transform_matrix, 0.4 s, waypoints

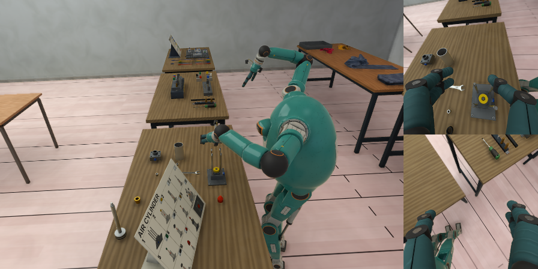R 330 -421 344, 41 -8 -91, -18 -98 1, 126, tips 0 -75 146, 12 74 147, -12 74 147. L 405 216 230, 41 -64 -65, -90 -40 -18, 62, tips 0 40 145, 12 -39 147, -12 -39 147. Base. Camera 69 1298 940, 29 -81 -51, -95 -32 -3
right matrix: 0.892 -0.181 0.414 0.330 -0.161 -0.983 -0.082 -0.421 0.422 0.007 -0.907 0.344; gripper: 0.126; thumb: 0.000 -0.075 0.146; index: 0.012 0.074 0.147; middle: -0.012 0.074 0.147
left matrix: 0.142 -0.899 0.415 0.405 -0.655 -0.400 -0.642 0.216 0.742 -0.180 -0.645 0.230; gripper: 0.062; thumb: 0.000 0.040 0.145; index: 0.012 -0.039 0.147; middle: -0.012 -0.039 0.147
base: 0.000 0.000 0.000

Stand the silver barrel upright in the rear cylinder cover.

right matrix: 0.892 -0.181 0.413 0.330 -0.162 -0.983 -0.082 -0.422 0.421 0.007 -0.907 0.343
left matrix: 0.546 -0.722 0.425 0.546 -0.616 -0.690 -0.379 0.157 0.567 -0.055 -0.822 0.183; gripper: 0.063
